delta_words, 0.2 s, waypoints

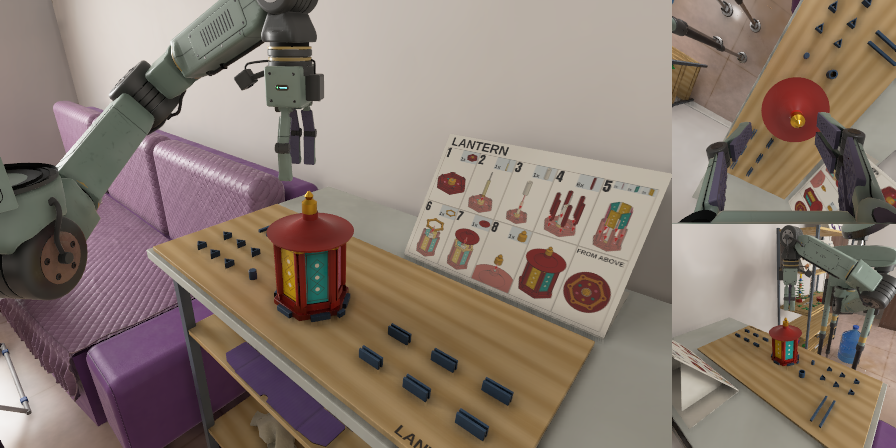R -67 190 624, 0 100 -1, 20 1 98, 80. Base. Camera 480, 0 43 90, 100 0 0

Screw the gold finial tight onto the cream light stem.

done
